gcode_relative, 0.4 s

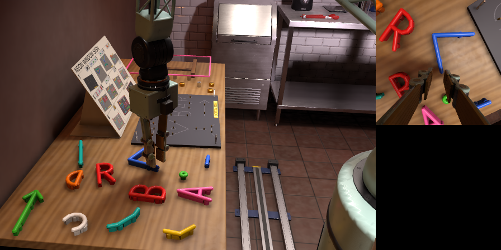R 718 23 63, 0 0 -100, 19 -98 0, 30. Base. Camera -88 520 694, 70 -53 -48, -60 -80 2

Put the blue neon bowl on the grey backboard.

G91 G1 X0.0 Y0.0 Z7.9
